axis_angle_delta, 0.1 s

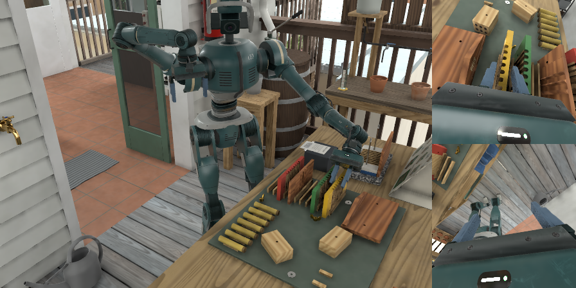R 351 -300 400, 0 0 -100, 0 -100 0, 110. L 691 145 103, 42 -67 -61, -84 -54 0, 32. Base. Camera 1640 -691 920, -82 31 -47, 37 93 -3

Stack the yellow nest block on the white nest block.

right position: 0.0 0.0 0.0
left position: 0.0 0.0 0.0; rotation: -0.02 1.00 0.00 0.5; gripper: 0.0
